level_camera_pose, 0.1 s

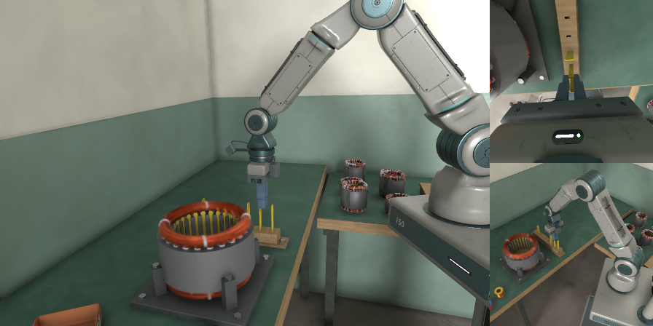R 34 341 826, -1 100 0, 31 0 95, 9. Base. Camera 459, -1 27 96, 100 4 0
R508585456499600500531500595009 B500500500

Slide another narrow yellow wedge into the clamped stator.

R508584456499600500531500595000
